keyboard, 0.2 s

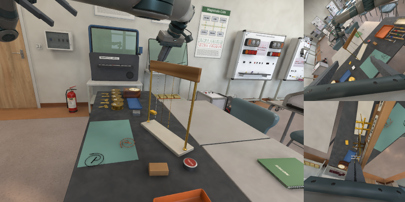R 41 67 786, -30 85 43, -82 0 -57, 3. L -373 -104 679, 81 59 5, -26 43 -86, 128. Camera 424, 2 33 94, 100 -7 0

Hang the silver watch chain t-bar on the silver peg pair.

R> r1 z14
